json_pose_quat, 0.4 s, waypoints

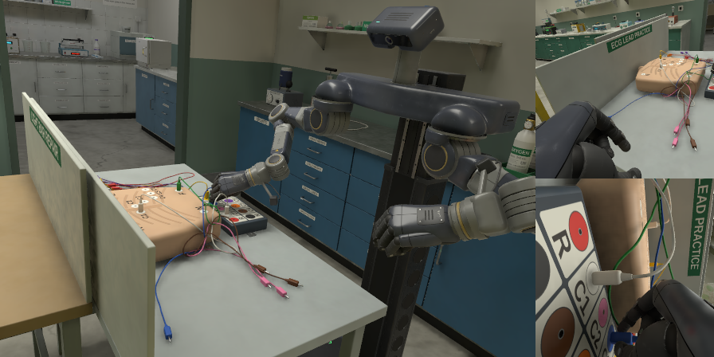R 366 -398 57, 21 -68 -70, 98 13 18, 0, tips 11 36 123, 16 60 125, 7 44 67, -10 42 59, -21 40 54. L 416 323 259, -18 -50 -85, -75 63 -21, 11, tips 15 -28 125, 15 -65 126, 7 -43 74, -10 -41 66, -21 -39 60. Base. Camera 1004 721 590, -57 -75 -33, -81 57 10
{"right": {"position": [0.366, -0.398, 0.057], "rotation": [0.340, 0.633, 0.669, -0.189], "gripper": 0.000, "thumb": [0.011, 0.036, 0.123], "index": [0.016, 0.060, 0.125], "middle": [0.007, 0.044, 0.067], "ring": [-0.010, 0.042, 0.059], "little": [-0.021, 0.040, 0.054]}, "left": {"position": [0.416, 0.323, 0.259], "rotation": [0.190, 0.381, -0.883, 0.199], "gripper": 0.011, "thumb": [0.015, -0.028, 0.125], "index": [0.015, -0.065, 0.126], "middle": [0.007, -0.043, 0.074], "ring": [-0.010, -0.041, 0.066], "little": [-0.021, -0.039, 0.060]}, "base": [0.000, 0.000, 0.000]}

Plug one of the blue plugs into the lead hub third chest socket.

{"right": {"rotation": [0.337, 0.632, 0.669, -0.196], "gripper": 0.011, "thumb": [0.015, 0.028, 0.124], "index": [0.015, 0.065, 0.125], "middle": [0.006, 0.044, 0.075], "ring": [-0.010, 0.040, 0.066], "little": [-0.021, 0.039, 0.058]}, "left": {"position": [0.416, 0.324, 0.258], "rotation": [0.190, 0.381, -0.883, 0.200], "gripper": 0.010, "thumb": [0.015, -0.029, 0.125], "middle": [0.007, -0.043, 0.073], "little": [-0.022, -0.039, 0.060]}, "base": [0.000, 0.001, 0.000]}
